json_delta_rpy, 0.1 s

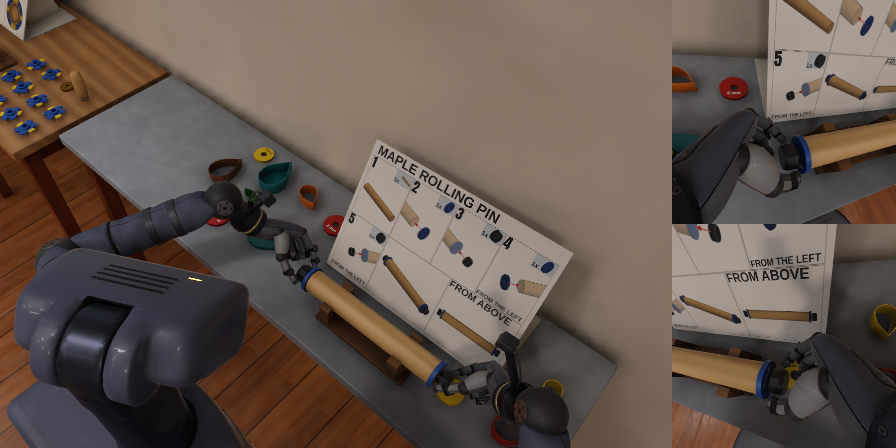R 475 -131 859, -34 70 -63, 88 1 -47, 29, tips 15 16 124, 15 77 126, 6 43 70, -10 40 61, -22 40 55. L 466 226 860, -21 -71 -67, -95 -1 32, 29, tips 15 -17 124, 15 -78 125, 6 -44 69, -10 -41 62, -22 -39 55. Base. Camera 19 -274 1795, 48 44 -76, 68 -73 0

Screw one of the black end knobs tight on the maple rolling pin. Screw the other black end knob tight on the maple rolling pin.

{"right": {"position": {"x": -0.7, "y": 0.0, "z": 0.1}, "rotation": {"roll": -0.2, "pitch": -8.3, "yaw": 0.0}, "grip": 0.31, "ring": {"ring_x": 0.1, "ring_y": -0.1, "ring_z": 1.4}, "little": {"little_x": -0.1, "little_y": -0.2, "little_z": 1.3}}, "left": {"position": {"x": 0.9, "y": 0.2, "z": -0.3}, "rotation": {"roll": -0.2, "pitch": 8.0, "yaw": 0.1}}}
